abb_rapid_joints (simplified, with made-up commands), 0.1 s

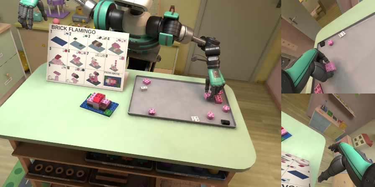R joints 18 114 31 102 107 -78 24, 497 -359 1106, 0 0 -100, 100 0 0, 96, tips 15 -12 123, 21 106 124, 4 106 125, -13 107 122, -28 104 102. L joints 143 129 -112 133 58 -80 33, 374 497 838, 0 1 -100, -88 -48 0, 15, tips 15 -24 124, 15 -64 125, 7 -43 68, -10 -40 60, -21 -40 55. Torso joints 123. Base. Camera 1286 357 1499, -75 -18 -63, -29 95 7
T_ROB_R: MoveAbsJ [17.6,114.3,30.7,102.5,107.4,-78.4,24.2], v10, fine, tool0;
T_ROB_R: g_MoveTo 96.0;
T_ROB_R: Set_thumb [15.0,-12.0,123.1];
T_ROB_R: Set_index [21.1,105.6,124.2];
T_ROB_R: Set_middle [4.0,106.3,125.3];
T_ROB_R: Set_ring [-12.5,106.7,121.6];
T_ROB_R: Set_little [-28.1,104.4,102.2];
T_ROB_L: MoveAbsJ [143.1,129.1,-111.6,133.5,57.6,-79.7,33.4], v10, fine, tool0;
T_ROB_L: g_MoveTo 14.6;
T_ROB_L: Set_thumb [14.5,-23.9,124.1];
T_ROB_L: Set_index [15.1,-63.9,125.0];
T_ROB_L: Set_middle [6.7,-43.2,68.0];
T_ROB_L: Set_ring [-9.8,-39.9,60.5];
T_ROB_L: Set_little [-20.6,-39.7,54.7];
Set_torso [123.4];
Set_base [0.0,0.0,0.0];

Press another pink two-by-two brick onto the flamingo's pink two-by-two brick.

T_ROB_R: MoveAbsJ [17.5,114.2,30.6,102.5,107.3,-78.2,24.2], v10, fine, tool0;
T_ROB_R: Set_thumb [14.9,-12.0,123.1];
T_ROB_L: MoveAbsJ [144.8,123.9,-111.1,135.0,59.8,-83.4,36.8], v300, fine, tool0;
T_ROB_L: g_MoveTo 0.1;
T_ROB_L: Set_thumb [18.9,-56.4,112.9];
T_ROB_L: Set_index [21.2,-33.2,111.2];
T_ROB_L: Set_middle [6.7,-43.2,65.5];
T_ROB_L: Set_ring [-9.8,-40.4,57.7];
T_ROB_L: Set_little [-20.7,-39.5,53.0];
Set_base [0.1,0.0,0.0];
